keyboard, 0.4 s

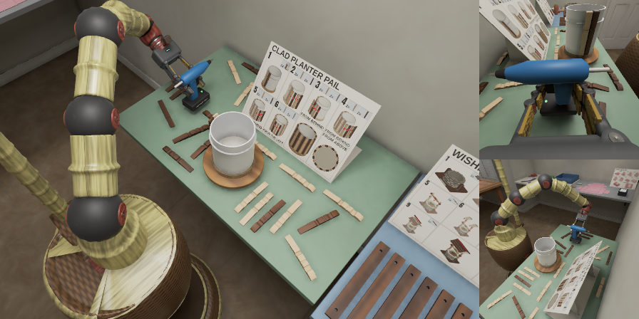R -165 890 911, 65 49 -58, -66 -1 -75, 51. Base. Camera 1001, 0 83 55, 100 0 0

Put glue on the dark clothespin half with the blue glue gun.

> a3 r2 s14 e2 j1 x1
